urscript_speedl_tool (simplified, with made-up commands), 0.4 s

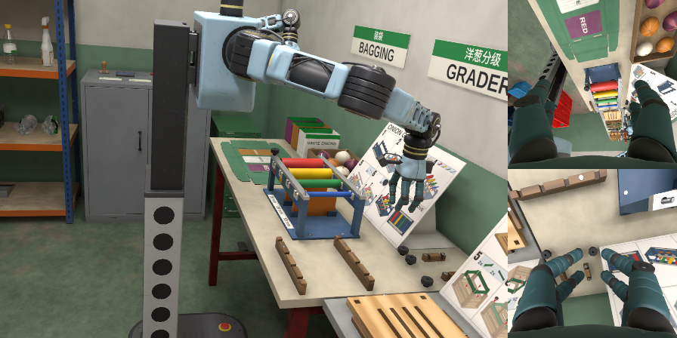R 439 464 1088, -1 100 1, -4 -1 100, 24, tips 18 -20 131, 19 20 131, -19 20 131, -19 -20 131. L 146 260 1682, 0 92 -39, 100 0 -1, 112, tips 19 66 131, 19 -66 131, -19 -66 131, -19 66 131. Base. Camera 620, 3 35 94, 100 -10 0

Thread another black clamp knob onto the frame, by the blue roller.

right: speedl(in_tool([-0.048, -0.071, 0.196, 0.01, 0.00, -0.27]), a=5)
right: rq_move(199)
right: set_thumb([0.000, 0.000, 0.000])
right: set_index([0.000, 0.000, 0.000])
right: set_middle([0.000, 0.000, 0.000])
right: set_ring([0.000, 0.000, 0.000])
left: speedl(in_tool([0.000, 0.000, 0.000, 0.00, 0.00, 0.00]), a=5)
left: rq_move(0)
left: set_thumb([0.000, 0.000, 0.000])
left: set_index([0.000, 0.000, 0.000])
left: set_middle([0.000, 0.000, 0.000])
left: set_ring([0.000, 0.000, 0.000])
set_base([0.000, 0.000, 0.000])
